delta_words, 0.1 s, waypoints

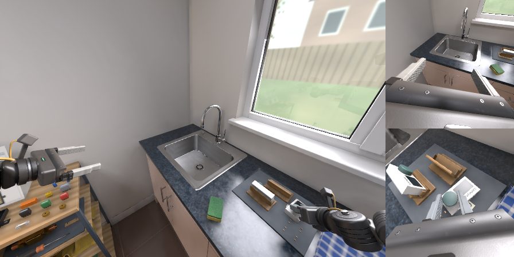R 459 561 342, 2 70 72, 100 0 -3, 35. L -372 298 359, 49 35 80, 79 19 -58, 110. Base. Camera 628, 0 45 89, 100 0 0

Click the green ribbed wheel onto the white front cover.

R down 5 tipaway 0 close 35 L left 1 B500500500
